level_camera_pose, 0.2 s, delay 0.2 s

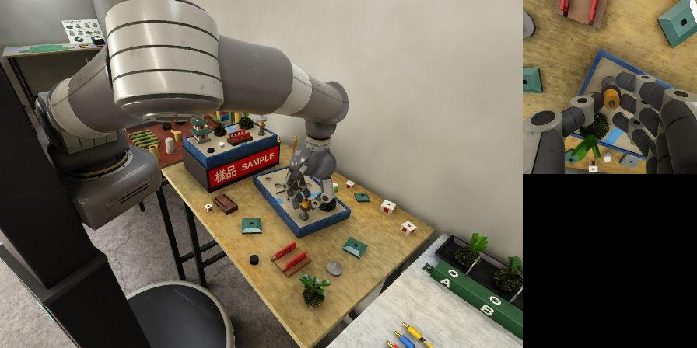R 130 481 578, -3 100 3, -78 -4 62, 18, tips 0 -19 176, 30 16 178, 0 22 179, -30 15 177. Base. Camera 581, 0 56 83, 100 0 0
R533620395497600503422496562018t500500500i500500500m500500500r500500500 B500500500

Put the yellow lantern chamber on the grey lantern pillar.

R532621395497600503422496562021t500498500i500503500m500502500r500502500
